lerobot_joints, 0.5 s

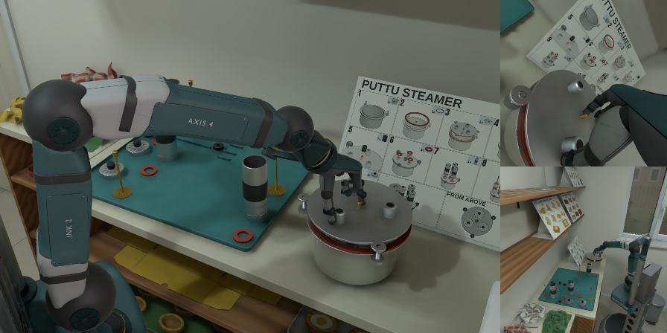R joints 5 0 111 28 -23, 563 -47 150, 7 -24 -97, 98 21 2, 45, tips 14 7 125, 15 90 126, 6 45 62. Torso joints 474. Base. Camera 60 -690 781, 35 75 -56, 90 -43 -2
{"j1.pos": 5.5, "j2.pos": -0.1, "j3.pos": 111.3, "j4.pos": 28.4, "j5.pos": -22.6, "grip.pos": 47, "thumb_x.pos": 13.6, "thumb_y.pos": 7.1, "thumb_z.pos": 124.6, "index_x.pos": 14.8, "index_y.pos": 89.7, "index_z.pos": 125.6, "middle_x.pos": 6.4, "middle_y.pos": 44.8, "middle_z.pos": 62.5, "t1.pos": 474.3, "forward.pos": 0.0, "left.pos": 0.0, "turn_left.pos": 0.0}

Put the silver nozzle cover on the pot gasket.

{"j1.pos": 6.1, "j2.pos": 0.4, "j3.pos": 111.0, "j4.pos": 28.2, "j5.pos": -22.7, "grip.pos": 31, "thumb_x.pos": 15.8, "thumb_y.pos": 26.4, "thumb_z.pos": 122.6, "index_x.pos": 16.3, "index_y.pos": 66.2, "index_z.pos": 124.1, "middle_x.pos": 6.4, "middle_y.pos": 44.8, "middle_z.pos": 62.4, "t1.pos": 474.4, "forward.pos": -0.1, "left.pos": 0.0, "turn_left.pos": 0.0}
